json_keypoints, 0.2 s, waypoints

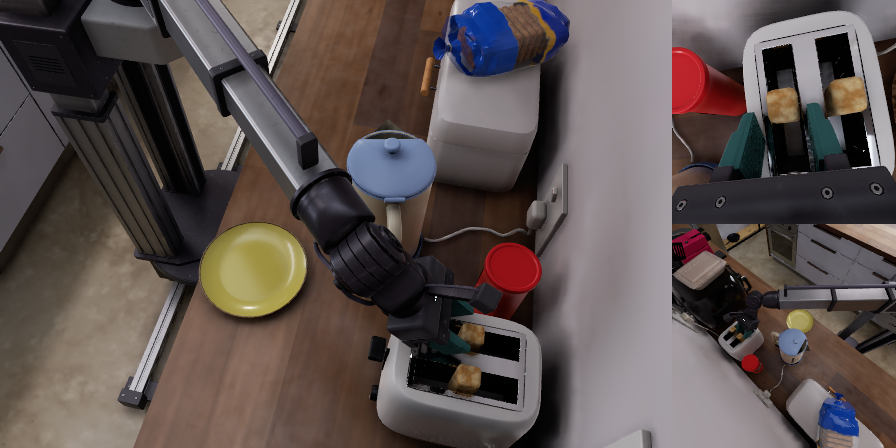R 692 -583 198, 66 -2 -75, -2 -100 0, 42. Base. Camera 593 -875 878, -10 52 -85, 98 19 0
{"arm": {"points": [612.6, -581.1, 287.5, 692.9, -552.3, 197.6, 691.3, -614.0, 197.6]}, "base": [0.0, 0.0, 0.000]}

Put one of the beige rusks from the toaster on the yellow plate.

{"arm": {"points": [635.0, -581.1, 287.2, 714.5, -561.1, 196.7, 713.0, -606.8, 196.7]}, "base": [0.0, 0.1, 0.000]}
